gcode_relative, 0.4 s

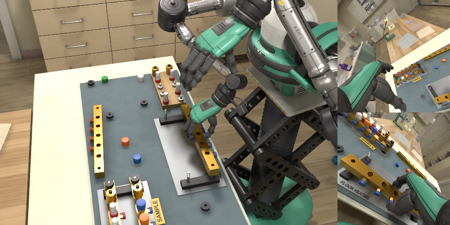R 340 65 70, 1 -3 -100, 99 -11 2, 39, tips 15 20 124, 23 74 125, 6 74 125, -10 43 56, -22 42 51. L 431 273 471, 0 0 -100, -100 0 0, 96, tips 15 12 123, 21 -106 124, 4 -106 125, -13 -107 122, -28 -104 102. Base. Camera 746 889 945, -26 -72 -65, -94 34 0

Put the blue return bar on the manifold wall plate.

T1 G91 G1 X-0.4 Y-0.8 Z-17.9 A0.0 B0.0 C0.0 S24.0
